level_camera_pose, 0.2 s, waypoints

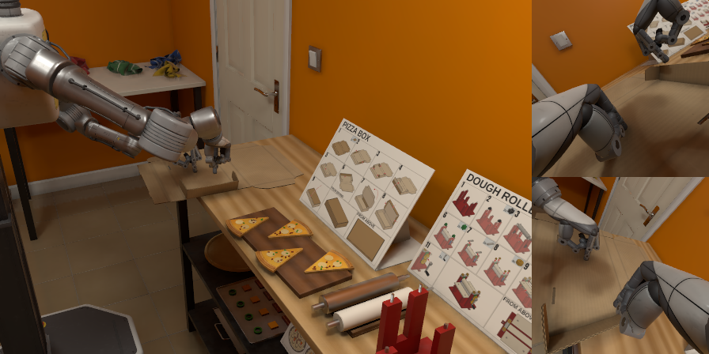R -166 730 1531, -4 100 -4, 32 5 95, 0, tips 23 48 87, 19 51 134, 6 47 80, -11 43 71. L -260 796 1677, 38 92 -11, -92 36 -18, 0, tips 23 -48 86, 19 -52 134, 7 -47 80, -11 -43 71. Base. Camera 810, 0 44 90, 100 0 0
R458682633496600496532505595000t500500500i500500500m500500500r500500500 L435699669538592489408536482000t500500500i500500500m500500500r500500500 B500500500

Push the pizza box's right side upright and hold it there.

R456683633499599486504514599000m501500500 L435701669537592489408535481000t500500501i499497501m500501501r500500501
